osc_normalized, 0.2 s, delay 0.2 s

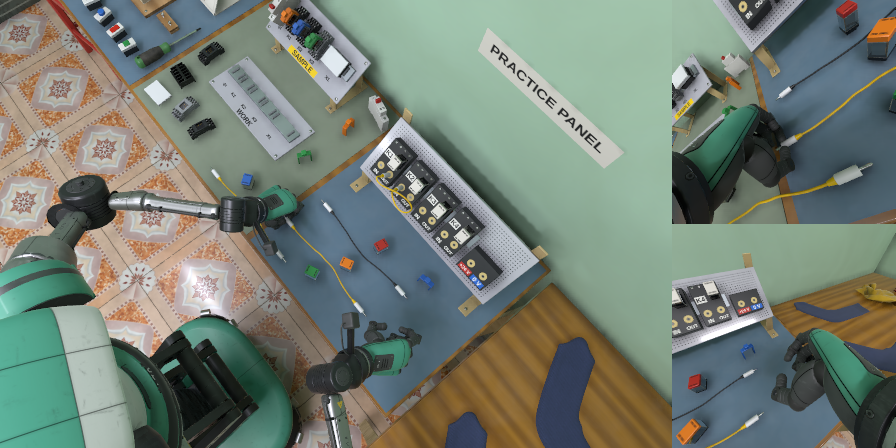R 534 -207 119, 45 35 -82, 63 -78 1, 11, tips 18 28 106, 18 66 108, 7 44 74, -10 40 66, -22 39 60. L 530 154 -5, 1 0 -100, -100 2 -1, 0, tips 18 -34 105, 19 -55 107, 7 -44 66, -10 -40 59, -21 -39 54. Base. Camera 382 -212 1125, 19 23 -95, 77 -64 0

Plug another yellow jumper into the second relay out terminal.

[0.000, 0.000, 0.000, 0.000, 0.000, 0.000, 0.76, 0.000, 0.000, 0.000, 0.000, 0.000, 0.000, 0.000, 0.000, 0.000, 0.000, 0.000, 0.000, 0.000, 0.000, 0.000, -0.001, -0.047, 0.157, -0.019, -0.001, 0.002, 1.00, 0.000, 0.000, 0.000, 0.000, 0.000, 0.000, 0.000, -0.006, -0.006, -0.005, -0.004, -0.011, 0.000, 0.000, 0.000, 0.000, 0.000, 0.000]
